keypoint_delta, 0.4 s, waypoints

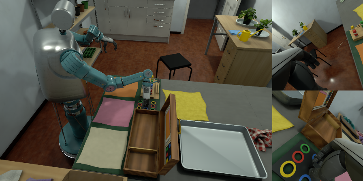R 82 902 886, 0 100 0, -16 0 -99, 12, tips 16 33 124, 21 60 125, 4 60 125. L -218 700 1335, 8 100 4, -91 9 -41, 70, tips 15 -4 125, 21 -89 126, 4 -89 125. Base. Camera 927, 0 66 75, 100 0 0

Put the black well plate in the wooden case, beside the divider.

R500500500498500488502500512t502520492i499488495m500492497 L500500500496500499504500502t500500500i500500499m500500500 B500500500
